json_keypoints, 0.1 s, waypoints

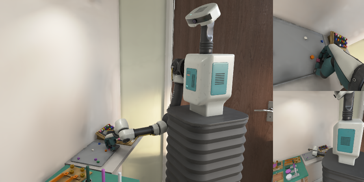R 410 -346 822, 2 -4 -100, 30 -95 4, 11, tips 18 29 106, 18 65 108, 6 44 74, -9 40 66, -22 39 60. Base. Camera 693 866 1445, -35 -92 -19, -93 36 0
{"arm": {"points": [408.5, -340.8, 942.3, 405.7, -331.1, 821.8, 415.0, -360.4, 823.1], "thumb": [17.5, 28.8, 106.2], "index": [17.7, 65.2, 108.0], "middle": [5.8, 43.9, 74.2], "ring": [-9.5, 40.2, 66.0], "little": [-21.6, 39.4, 59.5]}, "base": [0.0, 0.0, 0.000]}

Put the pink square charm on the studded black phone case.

{"arm": {"points": [408.9, -341.5, 941.1, 407.0, -335.2, 820.8, 413.8, -356.3, 821.6], "thumb": [17.5, 33.1, 106.2], "index": [18.7, 56.9, 108.2], "middle": [5.7, 44.0, 74.3], "ring": [-9.5, 40.2, 65.9], "little": [-21.4, 39.2, 58.7]}, "base": [0.0, 0.0, 0.001]}
